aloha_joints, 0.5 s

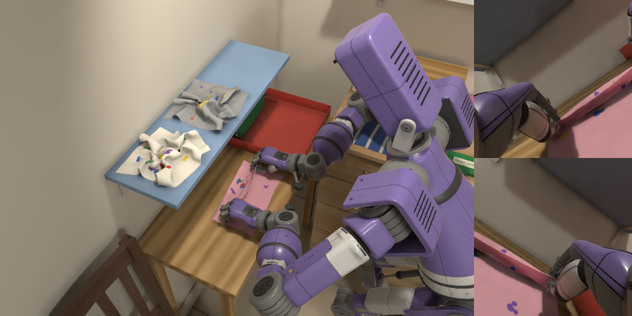R joints 86 34 -96 114 -25 -78 98, 550 -33 26, 62 6 -78, 78 6 62, 0, tips 18 43 122, 21 56 123, 5 47 125, -13 49 122. L joints 81 56 -93 123 -30 -75 104, 527 182 22, 62 5 -79, -78 -7 -62, 0, tips 17 -45 122, 22 -58 126, 4 -52 123, -12 -51 122. Torso joints 343. Base. Camera 37 833 1168, 38 -56 -73, -85 -53 -4
[1.407, 0.972, -1.618, 2.145, -0.523, -1.316, 1.812, 0.00, 0.017, -0.045, 0.122, 0.022, -0.058, 0.126, 0.004, -0.052, 0.123, -0.012, -0.051, 0.122, 1.508, 0.591, -1.673, 1.984, -0.443, -1.363, 1.713, 0.00, 0.018, 0.043, 0.122, 0.021, 0.056, 0.123, 0.005, 0.047, 0.125, -0.013, 0.049, 0.122, 0.343, 0.000, 0.000, 0.000]

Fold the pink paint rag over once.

[1.449, 0.974, -1.591, 2.156, -0.440, -1.301, 1.766, 0.00, 0.017, -0.060, 0.115, 0.020, -0.044, 0.120, 0.004, -0.049, 0.122, -0.012, -0.051, 0.122, 1.542, 0.591, -1.682, 1.994, -0.394, -1.370, 1.701, 0.00, 0.017, 0.057, 0.115, 0.021, 0.048, 0.120, 0.005, 0.040, 0.122, -0.013, 0.049, 0.122, 0.342, 0.000, 0.000, 0.000]
